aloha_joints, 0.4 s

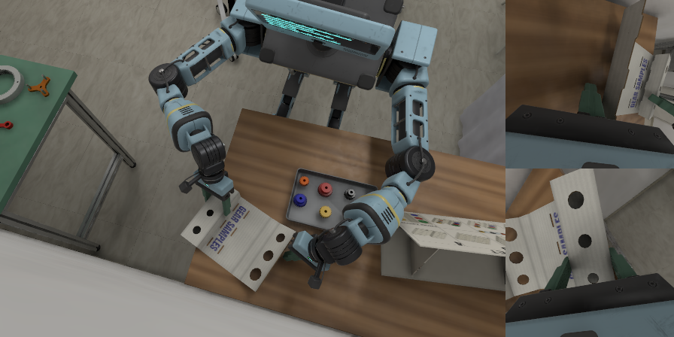R joints 128 34 -75 89 -106 82 73, 677 -153 813, 40 16 -90, -26 -93 -27, 67. L joints 126 18 -71 50 -83 75 19, 746 92 805, 20 -52 -83, -24 -85 47, 0. Torso joints 197. Base. Camera 887 71 1792, -34 -16 -93, -34 94 -3
[2.204, 0.309, -1.242, 0.870, -1.447, 1.312, 0.324, 0.00, 2.227, 0.587, -1.316, 1.550, -1.843, 1.434, 1.268, 0.61, 0.197, 0.000, 0.000, 0.000]

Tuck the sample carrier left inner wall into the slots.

[2.178, 0.281, -1.252, 0.934, -1.466, 1.258, 0.407, 0.00, 2.225, 0.587, -1.316, 1.547, -1.842, 1.432, 1.265, 0.51, 0.197, 0.000, 0.000, 0.000]
